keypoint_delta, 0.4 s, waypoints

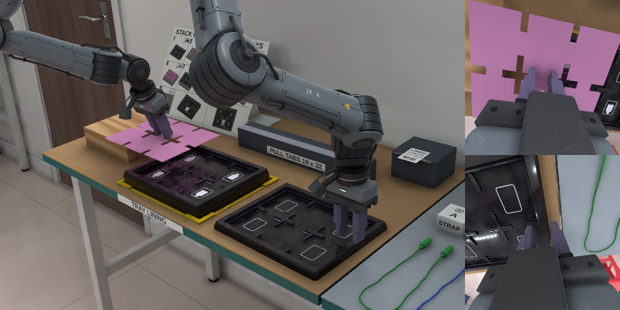R 197 684 1051, 0 100 0, 69 0 -72, 32. L -233 632 1527, 24 94 25, 72 0 -70, 26. Base. Camera 732, -3 42 90, 100 7 0

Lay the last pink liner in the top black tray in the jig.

R500500500 L567512417496499502503499497
